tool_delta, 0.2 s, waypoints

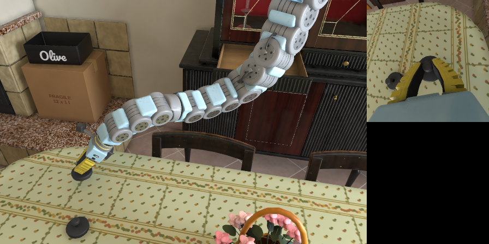R -349 697 660, -68 73 -6, -8 0 100, 19. Base. Camera 810, 0 61 80, 100 -1 0

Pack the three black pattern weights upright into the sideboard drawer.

R503500498499500499487 B500500500
